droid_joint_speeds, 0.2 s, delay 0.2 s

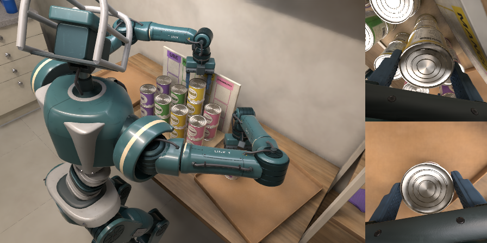R joints 96 59 -112 104 -90 90 1, 400 -338 78, -21 -19 -96, -68 73 0, 75. L joints 106 2 -94 66 -72 93 -74, 490 -46 253, -3 -2 -100, 66 -75 -1, 73. Torso joints 379. Base. Camera -258 -561 914, 57 44 -70, 66 -75 7

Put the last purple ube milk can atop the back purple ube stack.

[0.00, 0.01, 0.00, 0.01, 0.00, -0.01, 0.01, 0.42, 0.00, 0.01, 0.00, 0.01, 0.00, 0.00, 0.01, 0.20, 0.000, 0.000, 0.000, 0.00]
